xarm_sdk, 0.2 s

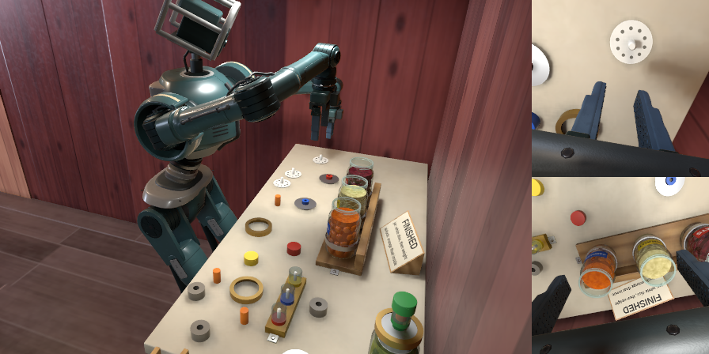R 416 11 365, 0 0 -100, 0 100 0, 110. L 351 552 139, 0 -1 -100, 1 100 -1, 31. Base. Camera 642 -1092 791, -29 83 -47, 94 34 2
right.set_servo_cartesian([416.3, 11.3, 364.7, 179.9, 0.0, 180.0])
right.set_gripper_position(850)
left.set_servo_cartesian([350.6, 551.8, 138.5, -179.7, -0.1, 179.5])
left.set_gripper_position(237)
base.move(0.0, 0.0, 0.0)

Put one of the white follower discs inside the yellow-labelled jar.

right.set_servo_cartesian([416.4, 11.3, 364.6, 180.0, 0.0, 180.0])
left.set_servo_cartesian([334.4, 562.5, 90.5, -180.0, -0.2, 179.5])
base.move(-0.2, 0.0, 0.0)
